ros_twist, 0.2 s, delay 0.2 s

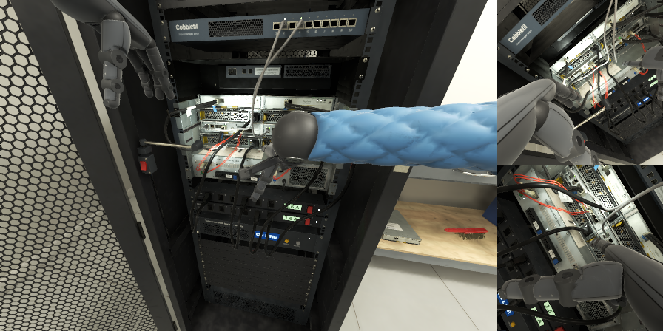R 658 21 -3, 36 -19 -92, 89 37 27, 83, tips 94 -7 95, 34 144 94, 6 40 64, -13 35 61. L 521 258 203, 0 0 -100, -100 0 0, 96, tips 17 13 122, 29 -106 123, 6 -107 125, -18 -107 121. Camera 241 20 230, 88 18 -44, 20 -98 0

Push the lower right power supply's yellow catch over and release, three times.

right_twist: {linear: {x: 0.143, y: 0.026, z: -0.029}, angular: {x: 0.00, y: 0.00, z: 0.00}}
right_gripper: {position: 0.082}
right_thumb: {thumb_x: 0.000, thumb_y: 0.000, thumb_z: 0.000}
right_index: {index_x: 0.000, index_y: 0.000, index_z: 0.000}
right_middle: {middle_x: 0.000, middle_y: 0.000, middle_z: 0.000}
right_ring: {ring_x: 0.000, ring_y: 0.000, ring_z: 0.000}
left_twist: {linear: {x: 0.000, y: 0.000, z: 0.000}, angular: {x: 0.00, y: 0.00, z: 0.00}}
left_gripper: {position: 0.096}
left_thumb: {thumb_x: 0.000, thumb_y: 0.000, thumb_z: 0.000}
left_index: {index_x: 0.000, index_y: 0.000, index_z: 0.000}
left_middle: {middle_x: 0.000, middle_y: 0.000, middle_z: 0.000}
left_ring: {ring_x: 0.000, ring_y: 0.000, ring_z: 0.000}
